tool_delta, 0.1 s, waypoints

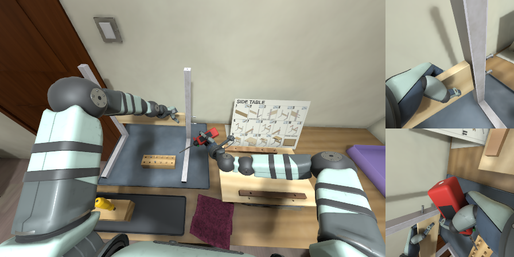R 51 504 405, -67 -20 72, 25 85 47, 14, tips 13 23 102, 18 51 103, 4 48 103, -10 58 101. L -76 515 516, 46 89 -3, -6 0 -100, 9, tips 12 -22 105, 18 -44 105, 3 -44 105, -11 -44 102. Base. Head 6 48. Camera 698, 1 76 65, 100 -1 0

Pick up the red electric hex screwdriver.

R555540481483523523486t505540478i498479491m500489495r501492498 L501500500500501499491t507451468i498522487m502523481r502509496 B500500500
